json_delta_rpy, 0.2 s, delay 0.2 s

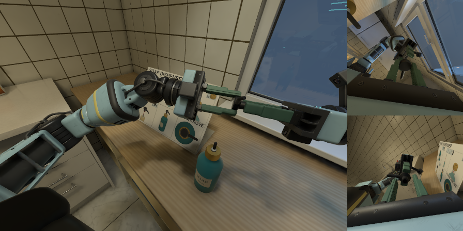R 487 -20 323, 0 100 2, 93 1 -38, 40. L 487 13 323, 1 -100 1, 70 1 71, 31. Base. Camera 212 35 472, 74 32 -60, 40 -92 0

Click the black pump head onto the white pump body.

{"right": {"position": {"x": -4.7, "y": -12.6, "z": -33.2}, "rotation": {"roll": -3.7, "pitch": -4.9, "yaw": -0.6}, "grip": 0.73}, "left": {"position": {"x": -3.2, "y": 8.0, "z": -7.9}, "rotation": {"roll": 9.4, "pitch": 2.8, "yaw": 0.5}, "grip": 0.00}}
